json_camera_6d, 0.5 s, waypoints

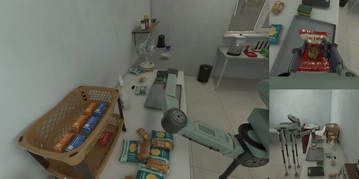R 292 -49 1061, 17 23 96, 99 -5 -17, 52. Base. Camera 1627, -7 -82 -56
{"arm": {"position": [0.292, -0.049, 1.061], "rotation": [-0.005, -0.971, 0.239, 0.985, -0.046, -0.166], "gripper": 0.052}, "base": [0.000, 0.000, 0.000]}

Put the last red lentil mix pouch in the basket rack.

{"arm": {"position": [0.247, 0.000, 0.948], "rotation": [-0.257, -0.929, 0.268, 0.964, -0.227, 0.137], "gripper": 0.052}, "base": [0.000, 0.000, 0.000]}
